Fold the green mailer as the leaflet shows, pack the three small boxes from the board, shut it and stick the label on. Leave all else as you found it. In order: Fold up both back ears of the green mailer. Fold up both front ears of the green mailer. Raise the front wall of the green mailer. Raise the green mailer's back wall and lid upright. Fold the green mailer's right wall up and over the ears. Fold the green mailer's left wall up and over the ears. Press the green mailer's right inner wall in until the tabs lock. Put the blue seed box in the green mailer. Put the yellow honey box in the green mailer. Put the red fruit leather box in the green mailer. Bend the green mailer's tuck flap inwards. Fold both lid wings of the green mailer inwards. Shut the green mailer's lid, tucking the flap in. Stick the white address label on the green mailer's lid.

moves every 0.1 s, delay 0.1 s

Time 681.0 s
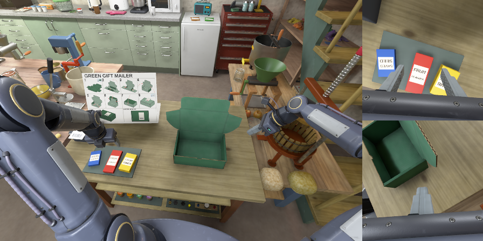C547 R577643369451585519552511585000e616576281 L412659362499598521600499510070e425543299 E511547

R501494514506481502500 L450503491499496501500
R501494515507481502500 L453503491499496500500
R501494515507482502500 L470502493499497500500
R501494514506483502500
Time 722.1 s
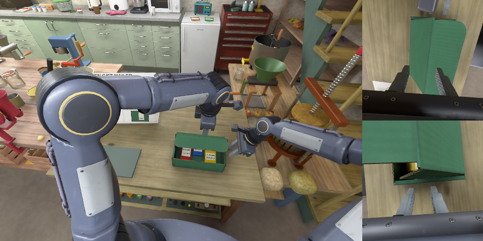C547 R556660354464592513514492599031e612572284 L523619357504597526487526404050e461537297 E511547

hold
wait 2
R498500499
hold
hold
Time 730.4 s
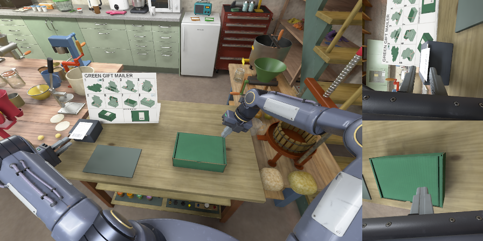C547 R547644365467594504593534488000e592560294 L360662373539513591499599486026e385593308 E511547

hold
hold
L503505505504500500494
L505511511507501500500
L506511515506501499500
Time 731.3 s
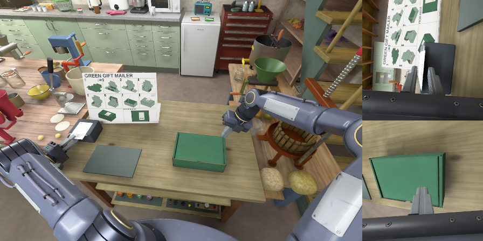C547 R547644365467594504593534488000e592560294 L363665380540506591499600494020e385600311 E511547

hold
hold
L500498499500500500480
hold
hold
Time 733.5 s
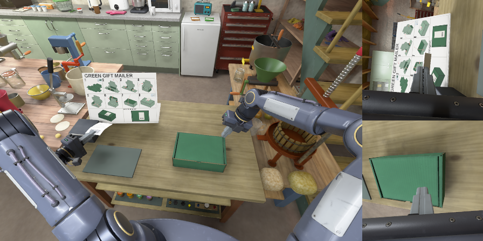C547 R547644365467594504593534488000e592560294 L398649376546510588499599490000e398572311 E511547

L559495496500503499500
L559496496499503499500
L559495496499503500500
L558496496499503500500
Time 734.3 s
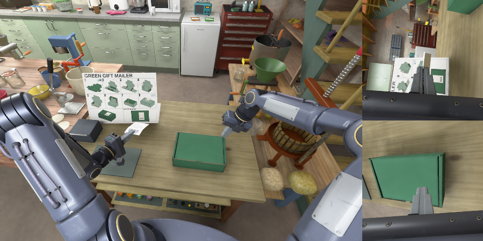C547 R547644365467594504593534488000e592560294 L446646373553510584501599487000e410562314 E511547

L558495501
L557495502
L558495503499499500500
L558495502499499501500
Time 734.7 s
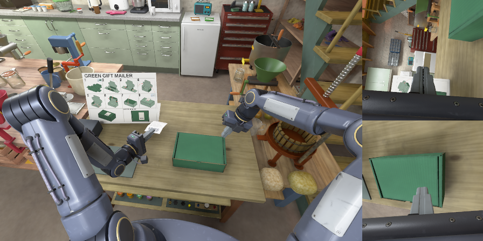C547 R547644365467594504593534488000e592560294 L473644375553512584500599486000e421562321 E511547

L557495500499498501500
L557495497500497501500
L556496493500497501500
L555497489500496501500
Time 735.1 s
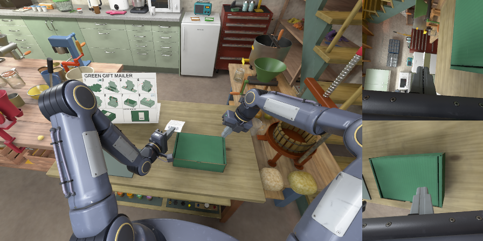C547 R547644365467594504593534488000e592560294 L493642374551513585499599486000e432562326 E511547

L552499482500495501500
L548502475500495501500
L543509468500495502500
L535515467500495501500
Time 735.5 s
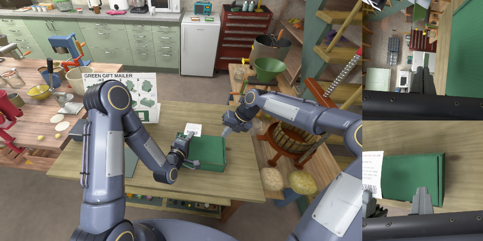C547 R547644365467594504593534488000e592560294 L514643366546514588498599485000e452566332 E511547

L528522469501496501500
L523524474502497500500
L513516485
L504506494
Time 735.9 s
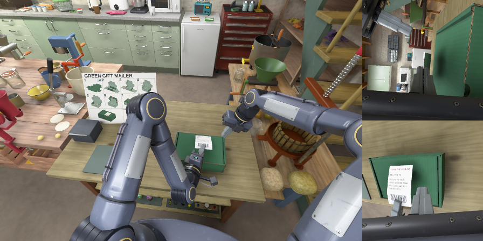C547 R547644365466594504593534488000e591560294 L525652354541513590498599487000e473578337 E511547

L499500499500500500500
hold
R498501500 L500501499
R487507504500500494500 L499507500499501500500
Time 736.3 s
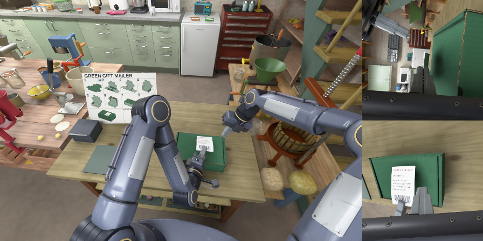C547 R547644365466594504593534488000e591560294 L526652354541513590498599487000e477581338 E511547

R475513510499500487500 L499514500497502500500e497508505
R467516513498500484500 L498515499495502501500e494507505
R467516513498500483500 L498514498494501501500
R470518511498500484500 L499512497
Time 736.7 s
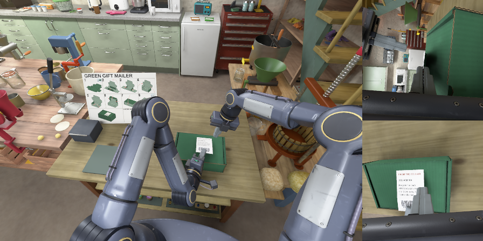C547 R537650369483598502598517487000e581561301 L526658354542518589497598482000e476584339 E511547

R474519510499500486500e460516524 L499510498498500500500
R484521506500500491500e476516518 L500506498
R492521503500500496500e488513512 L500502499
R498518500
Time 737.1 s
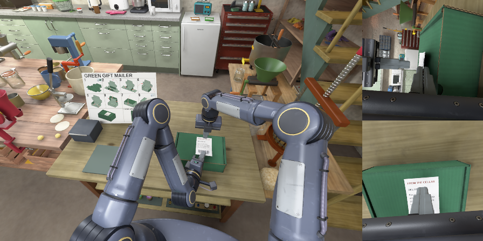C547 R528658373500600500599500487000e566566311 L526661353542520588497598479000e476586340 E511547

R500514499 L500499499
R500512498
R500510499 L500499499500500500512
R500506499 L500498499
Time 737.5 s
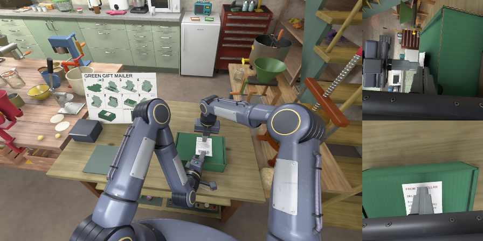C547 R528664373500600500599500487000e565569313 L526661353542520588497598479000e476586340 E511547

R500504499 L500497499
L500496499
L499496497
L496497491
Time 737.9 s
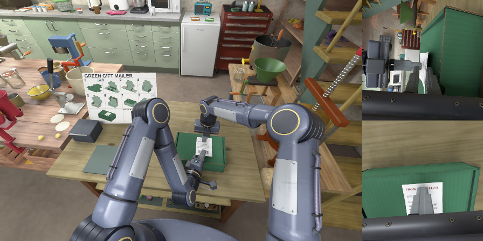C547 R528664373500600500599500487000e565569313 L526660354542520588497598479012e476585340 E511547

L492498483
L491498480
R500503499 L490496481
R500497498 L486490488499496500500e496500500
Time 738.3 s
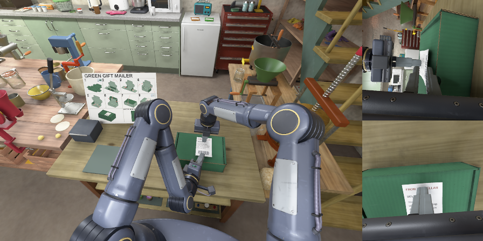C546 R528664373500600501599500487000e565570314 L523660348542521588496598479012e477586340 E511547

R500490496 L479485496498491500500
R498489487 L471487501498485500500
R497494477 L466493503499482500500e502493497
R497501476 L463498504500480500500e510491495
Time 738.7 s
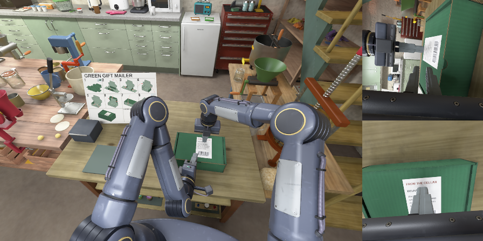C547 R528661370500600500599500487000e565567311 L513655346529523593500597476012e475584339 E511547

R498505481 L462498504500480500500e512488491
R498509488 L461498504499479500500e509487490
R499510495 L462497504499479500500e507484490
R499507498 L461498504499479500500e506484489
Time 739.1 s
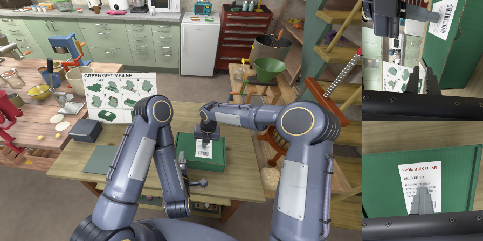C547 R527664363500600500599500487000e566564309 L496654349498524597507597476012e479578336 E511547

R500503499 L462499503499480500500e505484489
R500497499 L461498503499479500500e504482487
R499490496 L465498502499481499500e502483488
R498489487 L478498500500488499500e501489492
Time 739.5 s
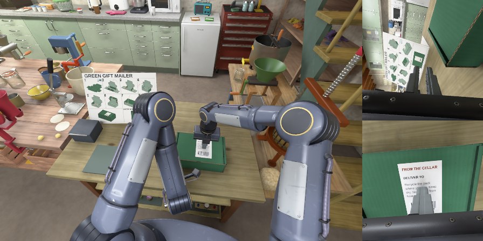C547 R527664363500600500599500487000e566564309 L482654350474525593513597478012e481573332 E511547

R497495477 L491498499500495500500
R497502475
R498505480
R498508489
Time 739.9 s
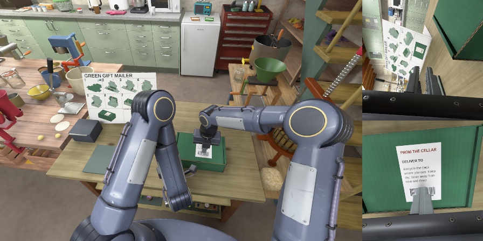C547 R526662355499600500599501487000e567559305 L478653350468525591515596479012e481570330 E511547

R499510495
R500507498
R500504499
hold
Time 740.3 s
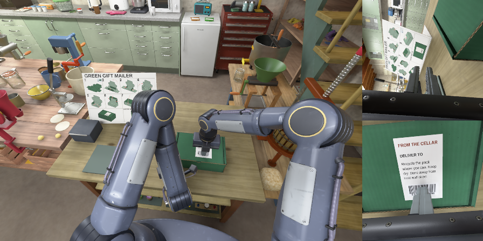C546 R525665354500600501599501487000e566559305 L478653350468525591515596479012e481570330 E511547

hold
hold
hold
L499500499
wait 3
R502485499500500500540 L496497498500498500538e501496497
R505468500500500501540 L493495497500496500500e502492494
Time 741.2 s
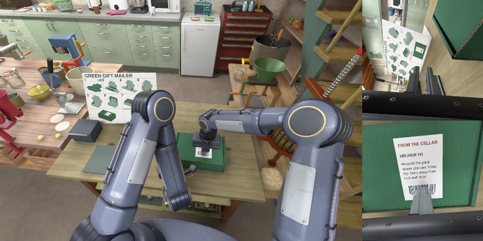C546 R525665354500600501599500487000e566559305 L478654350468525591515596478012e481570330 E511547

R516460503501500505540 L491492496500495500500e501489491
R527467506501500509540 L491493496500495500500e501490492
R536474509501500511533 L492493496500495500500e501490491
R538477510501500512500 L492493496501495500500e502490491
